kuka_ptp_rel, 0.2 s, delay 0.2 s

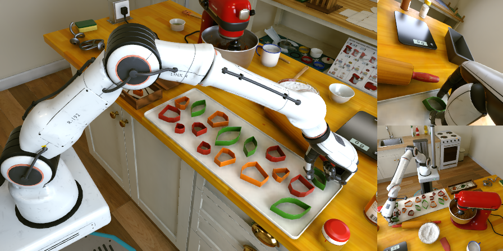R joints 29 38 78 -19 33 8, 735 -368 942, -1 0 -100, 80 -60 -1, 17, tips 21 40 177, 22 95 178, 9 62 105, -14 57 94, -30 55 84. Torso joints 501. Base. Camera 39 -600 1649, 47 58 -67, 81 -58 6

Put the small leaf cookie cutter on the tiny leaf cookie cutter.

PTP_REL {A1 0.02, A2 -0.41, A3 -0.36, A4 0.05, A5 0.87, A6 -0.56}
GRIP(0.0)
SET_thumb({thumb_x 0.5, thumb_y 1.5, thumb_z -0.2})
SET_middle({middle_x 0.2, middle_y 0.6, middle_z -3.0})
SET_ring({ring_x 0.0, ring_y 0.0, ring_z -2.7})
SET_little({little_x 0.2, little_y 0.6, little_z -2.1})
